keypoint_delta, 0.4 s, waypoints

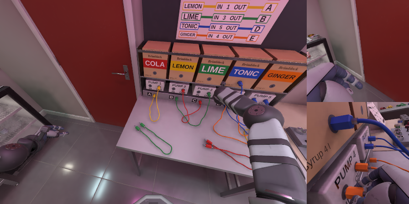R 490 516 571, 15 54 83, 95 15 -28, 0, tips 6 39 99, 12 62 105, 6 37 53, -9 36 47. L -411 457 271, 37 76 53, 82 0 -58, 16, tips 13 -19 105, 13 -60 105, 6 -36 62, -8 -34 56. Base. Head 0 45. Camera 648, 0 71 71, 100 0 0

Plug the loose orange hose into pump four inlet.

R497498514497496502497496502t513531476i513448467m500500500r500500500 L500501503504500497497500502t500500500i501500500m500500500r500500500 B500500500
